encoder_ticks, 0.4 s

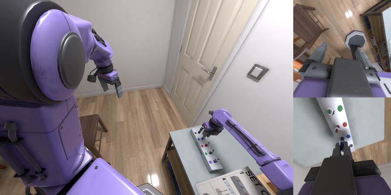R joints 71 24 100 66 -75 -102 -136, 603 -144 120, 0 0 -100, -48 88 0, 13. L joints 170 -14 -38 113 42 -81 -21, 382 411 422, 0 0 -100, 0 -100 0, 94. Torso joints 797. Base. Camera 122 42 759, 63 37 -68, 51 -86 0
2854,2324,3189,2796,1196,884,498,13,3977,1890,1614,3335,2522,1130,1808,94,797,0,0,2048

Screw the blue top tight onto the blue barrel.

2869,2326,3165,2796,1210,897,800,0,3978,1890,1613,3333,2523,1127,1810,94,796,0,0,2048
